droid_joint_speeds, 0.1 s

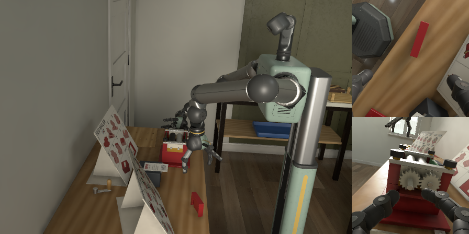R joints 47 51 -89 52 -7 90 115, 510 -282 97, 1 100 1, 96 -1 26, 30, tips 0 -24 145, 23 103 129, 0 23 146, -23 103 129. L joints 123 60 -133 118 -72 12 -5, 428 342 198, -8 -3 -100, 84 54 -8, 103, tips 0 61 145, 23 -103 129, 0 -60 147, -23 -103 129. Torso joints 814. Base. Camera 511 1677 909, 1 -94 -35, -100 -4 6

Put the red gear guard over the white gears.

[0.00, 0.00, 0.00, 0.00, 0.00, 0.00, 0.00, 0.76, 0.000, 0.000, 0.000, 0.000, 0.000, 0.000, 0.000, 0.000, 0.000, 0.000, 0.000, 0.000, -0.29, 0.07, 0.05, -0.17, 0.05, -0.10, 1.20, 0.17, 0.000, 0.000, 0.000, 0.000, 0.000, 0.000, 0.000, 0.000, 0.000, 0.000, 0.000, 0.000, -0.002, 0.000, 0.000, 0.00]
